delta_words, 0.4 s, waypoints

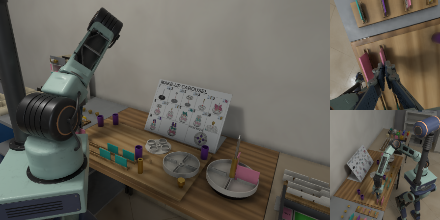R -397 557 1003, 1 100 0, 50 0 87, 3. Base. Camera 639, 2 40 91, 100 -5 0

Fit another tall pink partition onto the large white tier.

R up 13 close 3
